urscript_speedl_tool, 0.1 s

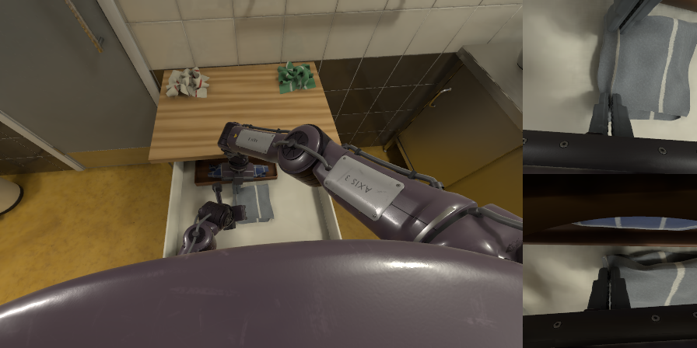R -96 756 337, -13 94 -31, 98 17 10, 2. L -89 755 240, 17 94 31, 97 -21 10, 4. Base. Camera 786, 0 88 47, 100 0 0

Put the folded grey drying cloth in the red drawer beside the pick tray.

speedl(in_tool([0.000, 0.000, 0.000, 0.00, 0.00, 0.00]), a=5) # right
rq_move(247) # right
speedl(in_tool([0.000, 0.000, 0.000, 0.00, 0.00, 0.00]), a=5) # left
rq_move(247) # left
set_base([0.000, 0.000, 0.00])
